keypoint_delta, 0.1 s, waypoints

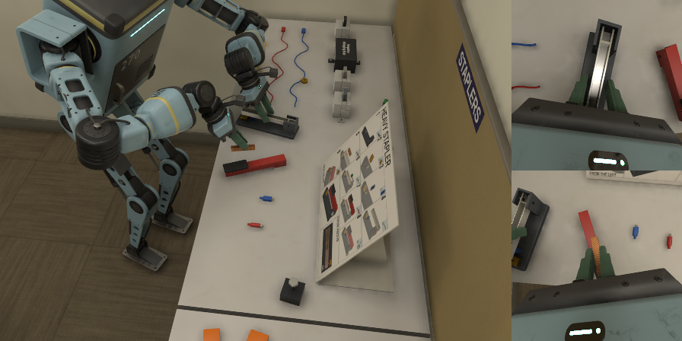R -37 973 1052, 56 83 -2, 14 -12 -98, 12. L 39 1035 1256, 44 88 -17, -37 0 -93, 33. Base. Camera 1087, 0 72 70, 100 0 0

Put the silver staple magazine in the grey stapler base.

R500498501501500496499502505 L497485502499499499499499499 B500500500
